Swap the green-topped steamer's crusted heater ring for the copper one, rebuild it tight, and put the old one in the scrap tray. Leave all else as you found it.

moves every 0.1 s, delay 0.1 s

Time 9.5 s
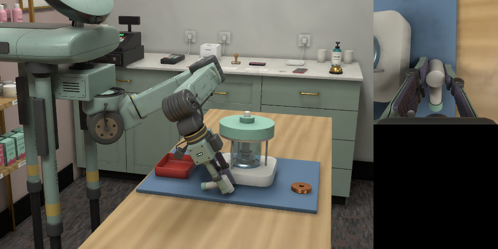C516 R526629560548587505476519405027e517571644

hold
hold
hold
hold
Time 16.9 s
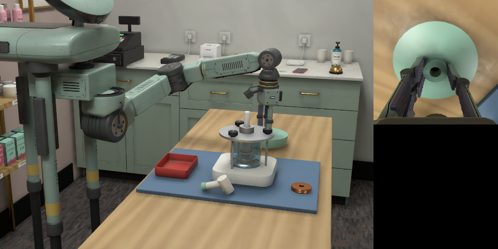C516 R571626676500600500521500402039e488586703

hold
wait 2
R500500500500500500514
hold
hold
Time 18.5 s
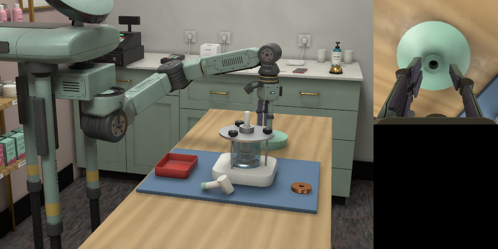C516 R571619674500600500519500402046e489583702

R493469459500509500500
R493472454500511500500
R493475454500511501500
R492477452500511501500
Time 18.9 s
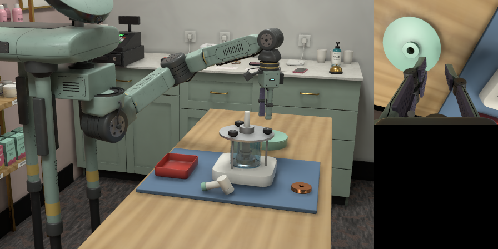C516 R568606657500600500506500400033e493576695

R492480451500511500500
R492483451500512500500
R492484450500512500500
R492487449499512500500
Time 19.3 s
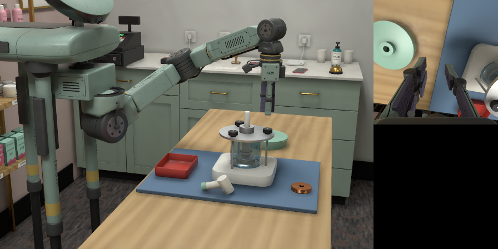C516 R565597636500600501488501401033e499571686

R492489448499512500500
R491491448500513500500
R491494448500513500500e513492469
R492497448499512500500
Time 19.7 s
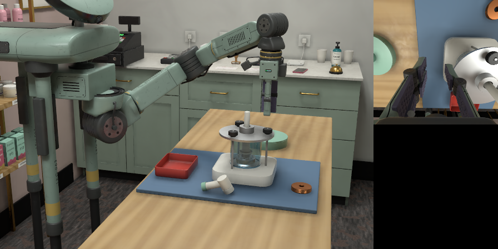C516 R562592614500600501470501404033e505568674

R492499450499512500500
R493501456499510500500
R495502467500507500500
R497501483500504500500
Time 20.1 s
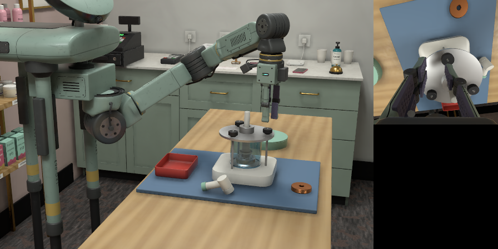C516 R558591593500600500455500411033e511566660

hold
hold
hold
hold
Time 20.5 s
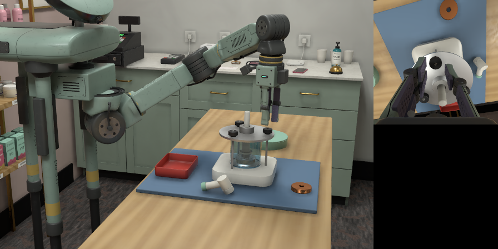C516 R558591589500600500451500413033e512566657

R501510500
R501518500499501500500
R501519501
R500513500500500500500
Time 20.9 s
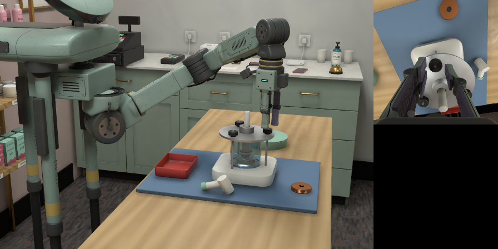C516 R558595589500600500451500413033e513568659

R499507500
hold
hold
R500499500500500500482
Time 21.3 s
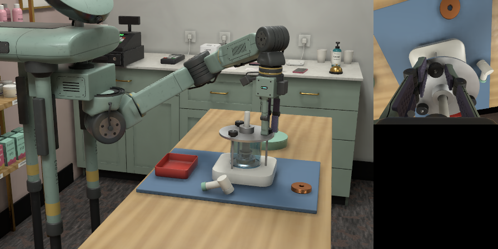C516 R558599589500600500451500413033e513570660

hold
hold
hold
hold
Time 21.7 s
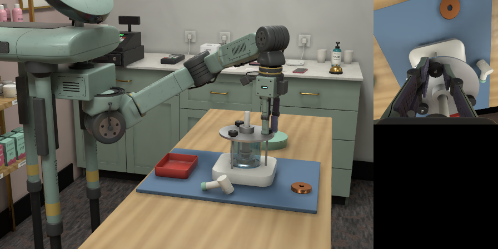C516 R558599589500600500451500413024e513570660

hold
hold
hold
hold
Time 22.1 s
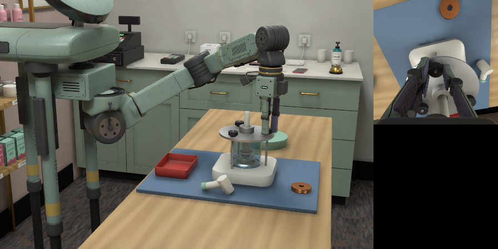C516 R558599589500600500451500413023e513570660

hold
R501500500500477500500
R501500500500453500500
R501500500500443500500e490483501
R501500500500443499500
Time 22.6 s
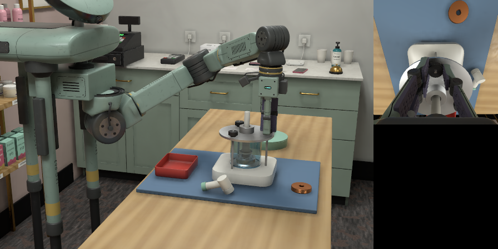C516 R558599589500600500481500402023e512568660

R501500501500442499500e497495500
R501500501500442500500e500501500
R501500501500442500500e501503500
R501500501500443500500e500500500
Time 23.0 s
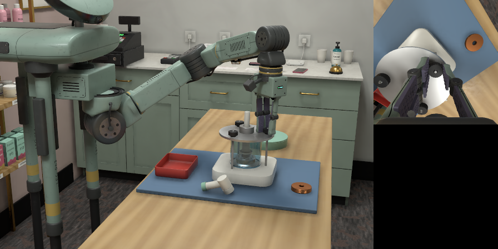C516 R558598589500600500561500420023e510564660

R501500501500443499500e502502500
R501500501500443499500
R501500501500443500500e500500500
R501500501500442500500
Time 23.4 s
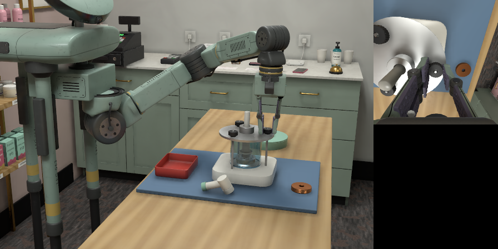C516 R558598589500600499600500491023e510564660

R500500501500443500500e501502500
R500500501500443500500
R500500501501442500500e502503500
R500500501501442500500e501501500
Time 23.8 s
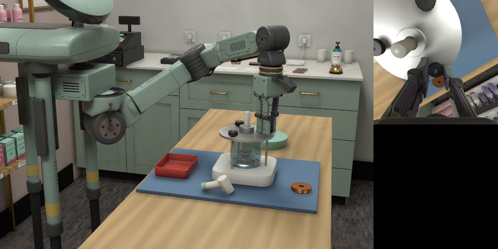C516 R558598589500600499573501568023e509564660

R500500501500443500500e502503500
R500500501500443500500e499499500
R500500501501443500500e499499500
R500500501501443500500e499498500
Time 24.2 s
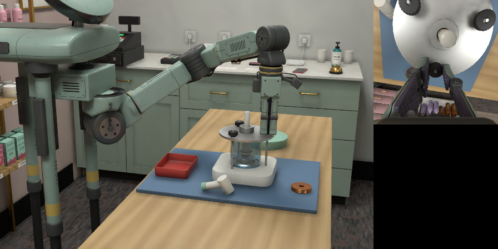C516 R558598589500600499498501600023e510564660

R500500501500444500500e501501500
R500500501501442500500e500500500
R500500500501443500500e501501499
R500500500501445500510e501501499
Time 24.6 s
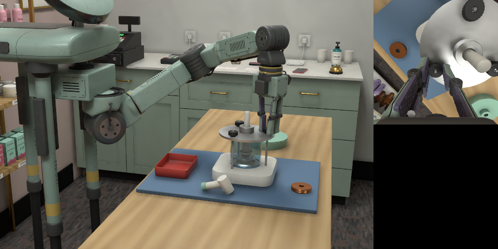C516 R558598589500600499425500566023e510564660

R500500500500462500508
hold
R500500500501516500500
R500500500501542500500
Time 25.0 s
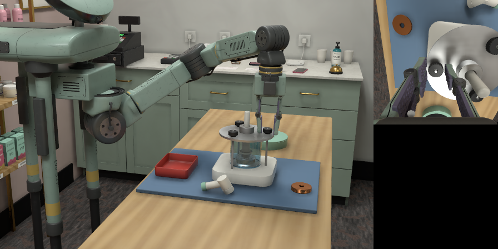C516 R558598589500600499401500517031e509564661

R500500500500555500500
R500500500500557500500
R500500500500556500500
R500500500500557500500
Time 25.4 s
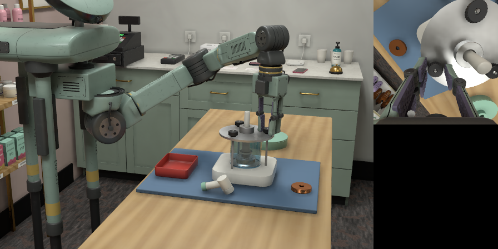C516 R558598589500600500436500577031e512569660

R500500501500557500500
R500500500501558500500e503505498
R500500500501557500500
R500500499500557500500e502503498
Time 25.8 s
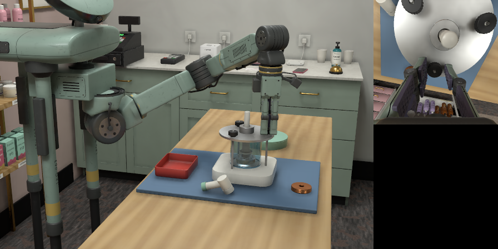C516 R558598589500600500514500599031e515573660

R501501500500556501500e499498500
R501500500500558500500
R500499500500556500500e499499500
R500500500500557500500e499498500
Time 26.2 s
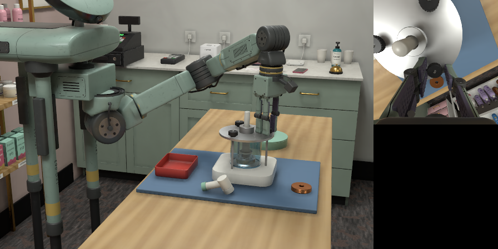C516 R558598589500600500583500556031e515574659

R500500500500557500500
R500500499500558500500e500499500
R500501499500557500500
R500500500500556500500e501501499
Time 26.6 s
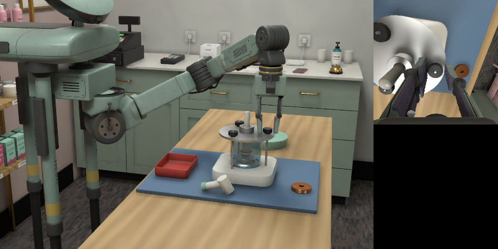C516 R558598589500600500597500475031e515574659

R500500500500558501500e499498500
R500500500500557500500
R500500500500556500500e499499500
R500500500500557500500e499498500
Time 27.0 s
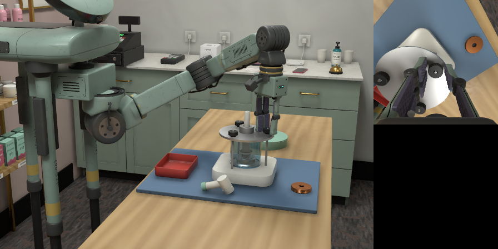C516 R558598589500600499547500412031e515574659

R500499500500556500500
R499500500500555500500e499498500
R500501500500541500500
R500499500500526500500
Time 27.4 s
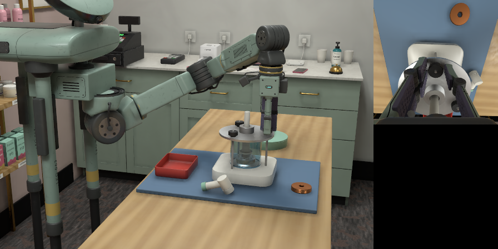C516 R558598589500600499467499406031e515574659

R500500500500513500500
hold
hold
hold
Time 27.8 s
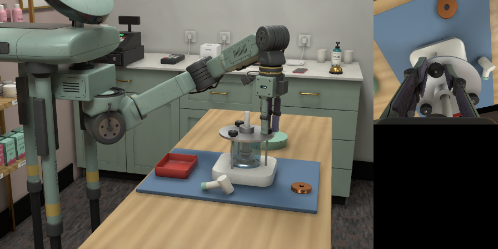C516 R558598589500600499445500416031e515574659

R499500500500496500484
R499500500500489500500
R500500500500471500500e495490502
R500500499500454500500
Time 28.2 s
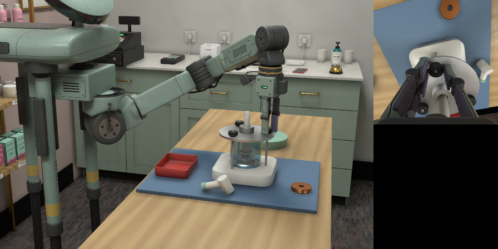C516 R558598589500600499455499411025e515574660

R501499500500444500500
R501499500500443500500
R501499501501443500500
R501499501501443500500
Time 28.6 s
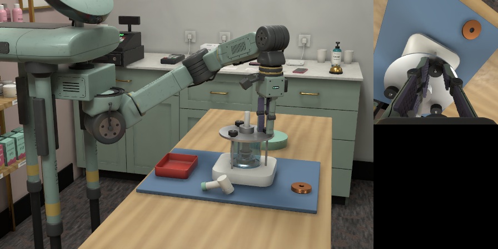C516 R558598588500600499533500406024e512568660

R501499501500443499500e496493500
R501499501501442499500
R501499501501443500500e500500500
R500499501500442500500
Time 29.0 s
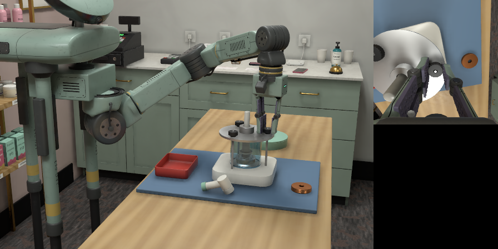C516 R558598588500600500592500461023e510564660

R500499501500443500500e500500500
R500499502500443500500e500500500
R500499502500444500500e501502500
R500499502501443500500e500500500
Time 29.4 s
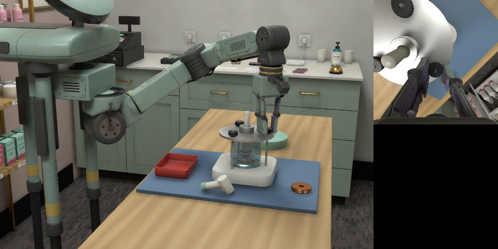C516 R558598588500600499590500543023e510564660

R499499501501443500500e501501500
R499499501500443500500e500499500
R499499501500444500500e500501500
R499499501500443500500e499500501
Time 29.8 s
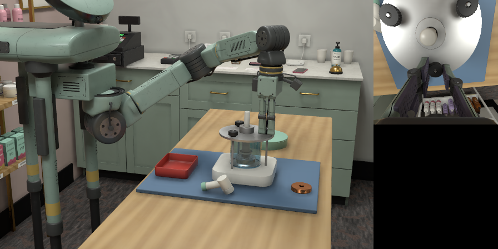C516 R558598589500600499528501596023e510564660

R499499501500443500500e498496500
R499499501500444500500e500499500
R499499500500444500500e500499499
R499499500500443500500e501501499
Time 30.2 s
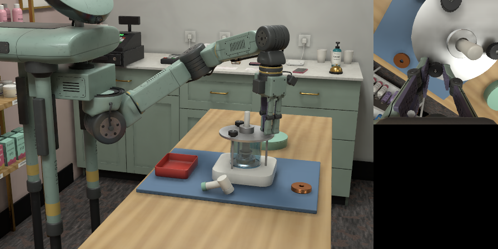C516 R558598589500600499448501585023e509564660

R499499500500443500500e500499499
R499499500500446500510e502502499
R499499500500461500507
hold
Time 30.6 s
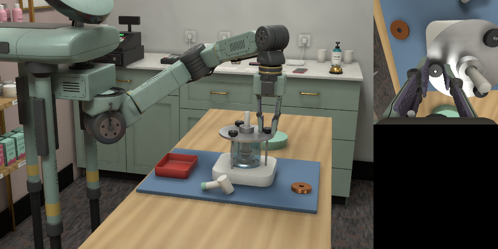C516 R558598589500600499403500523026e510564660

R500500500500516500500
R500500500500543500500
R501500500500555500500
R500500500501557500500
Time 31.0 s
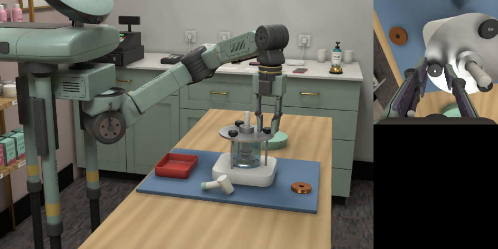C516 R558598589500600499415500553031e511566661

R500501500501557500500
R500500500500556500500e509516498
R500500501500557500500
R501500500500558500500e501502499
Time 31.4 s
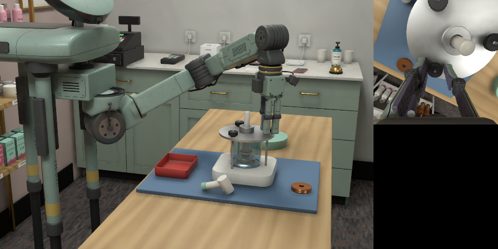C516 R558598589500600499483501599031e514572660

R501500500501557500500
R500500500500557500500e500498499
R500500499500557501500e500499500
R500500500500558500500
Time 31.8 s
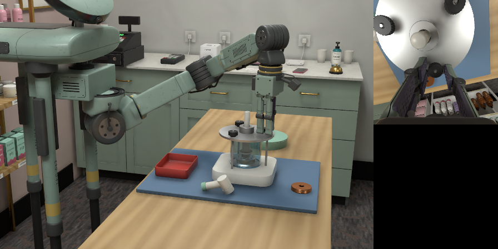C516 R558598589500600500561500579031e515573659

R500500500500557500500e499499500
R501501500500557500500
R500500500500556500500e501501499
R500500499500557500500e499497500
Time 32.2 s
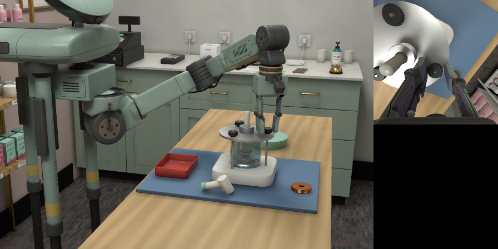C516 R558598589500600500600500507031e515574659

R500500500500557500500
R500500500500558500500e500499500
R500500500500557500500e499498500
R500500500500556500500
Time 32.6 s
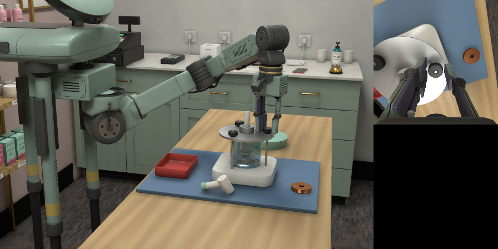C516 R558598589500600500572500430031e515574659

R500500500500556500500e500499499
R500500500501558500500
R499499500501558500500e501500499
R499500499500554501500e498496501
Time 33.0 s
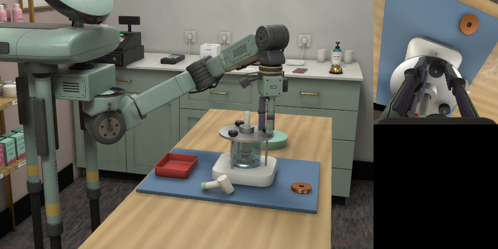C516 R558598589500600500496500400031e515574659

R500501500500541501500
R500500501500526500500
R500500500500512500500
R500500500500504500500
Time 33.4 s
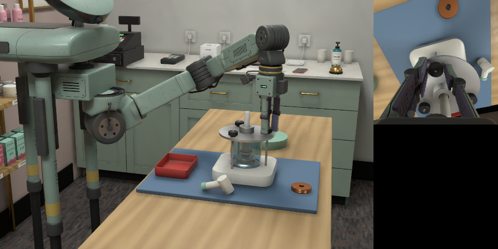C516 R558598589500600500446500416031e515574659

hold
hold
R500500500500495500484
R500500500500489500500
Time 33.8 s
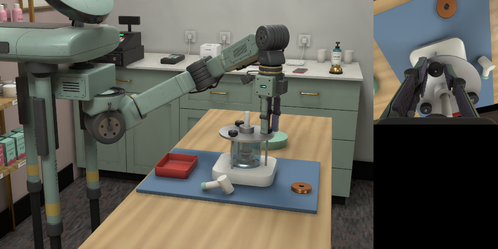C516 R558598589500600500445500416031e515574659

R501500500500471500500
R501500500500454500500
R501500500500445499500
R501500500500442499500
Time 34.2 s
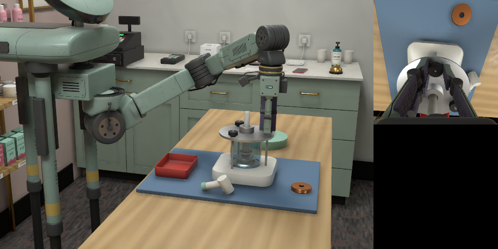C516 R558598589500600500491500400024e514572659

R501500500500443500500e490483501
R501500501500443500500
R501500501500442500500e495491500
R501500501500443500500e498497500
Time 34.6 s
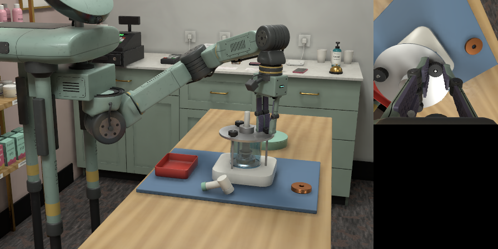C516 R558598588500600499569500428023e510565660

R501500501501444499500e498496500
R501500501501443500500e499499500
R501500501500443500500e499499501
R500500502500442500500e500502501
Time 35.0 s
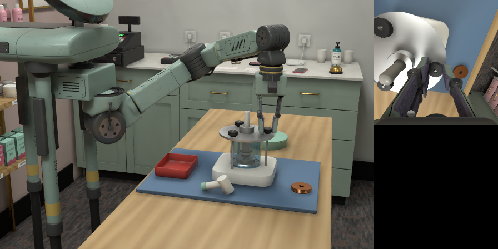C516 R558598588500600500600500503023e510564660

R500500502500443500500e500500501
R500500502500442500500e501502501
R500500501501442500500e500500500
R500500501501444500500e501501499
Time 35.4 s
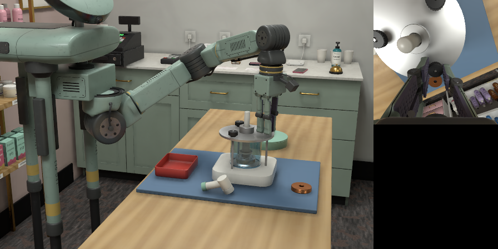C516 R558598589500600499564501577023e510564660

R499500501500444500500e500500501
R499500501501443500500e500501501
R499500501501443500500
R499500501501444500500e500500500
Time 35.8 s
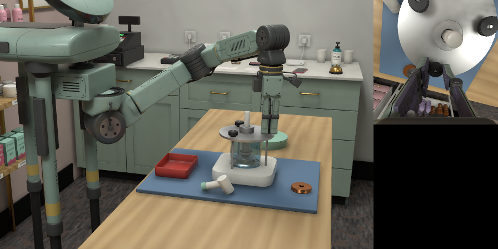C516 R558598589500600499487501599023e510564660

R499500501501443500500
R499500500501444500500e501502499
R499501500501443500500e501501499
R500501500500447500510e503504499
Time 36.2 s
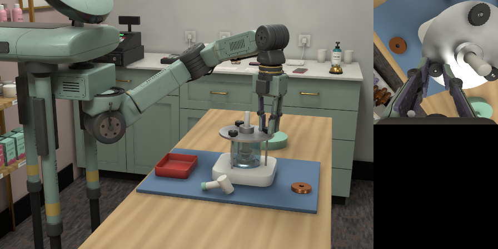C516 R558598589500600500418500557023e509564660

R500501500500462500507
Re502504499
R500499500500516500500
R500500500500542500500
